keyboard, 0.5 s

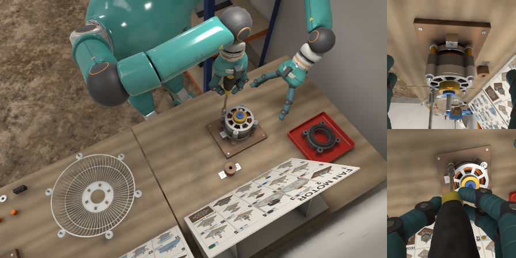R 79 676 487, 1 100 0, 93 0 37, 15, tips 0 -17 145, 12 15 145, -12 16 146. L 227 796 531, -50 82 -28, 49 -1 -87, 126, tips 0 75 146, 12 -74 147, -12 -74 147. Base. Camera 930, -2 88 47, 100 3 0

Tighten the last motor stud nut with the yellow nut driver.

R> d3 w5 q64 x14
